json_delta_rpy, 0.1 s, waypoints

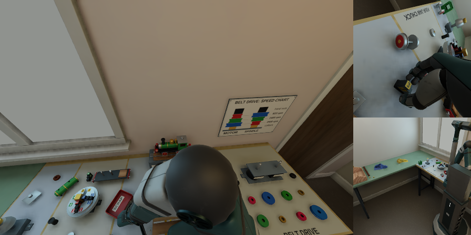R 189 366 31, 29 -14 -95, -12 98 -18, 32, tips 15 23 124, 24 70 126, 7 70 125. Base. Camera 27 171 744, 80 -2 -61, -3 -100 0

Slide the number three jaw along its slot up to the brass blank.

{"arm": {"position": {"x": -0.8, "y": 0.0, "z": -0.8}, "rotation": {"roll": 0.0, "pitch": 0.2, "yaw": -0.2}, "grip": 0.31, "thumb": {"thumb_x": 0.1, "thumb_y": 3.0, "thumb_z": 0.0}, "index": {"index_x": 0.0, "index_y": -2.9, "index_z": 0.0}, "middle": {"middle_x": 0.0, "middle_y": -2.5, "middle_z": 0.0}}}
